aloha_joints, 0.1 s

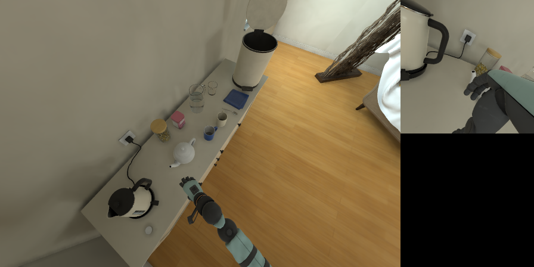R joints 14 -29 120 -4 -46 11, 317 -43 945, 17 9 -98, 93 -33 13, 66, tips 15 7 125, 24 88 126, 5 88 125, -14 88 122, -37 88 109. Torso joints 465. Base. Camera 236 -51 1730, 25 -36 -90, -82 -57 0
[0.246, -0.506, 2.092, -0.064, -0.796, 0.200, 0.69, 0.015, 0.007, 0.125, 0.024, 0.088, 0.126, 0.005, 0.088, 0.125, -0.014, 0.088, 0.122, -0.037, 0.088, 0.109, 0.465, 0.000, 0.000, 0.000]

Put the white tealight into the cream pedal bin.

[0.207, -0.488, 2.077, -0.166, -0.809, 0.090, 0.69, 0.015, 0.006, 0.125, 0.024, 0.088, 0.126, 0.005, 0.088, 0.125, -0.015, 0.087, 0.122, -0.037, 0.088, 0.109, 0.465, 0.000, 0.000, 0.000]
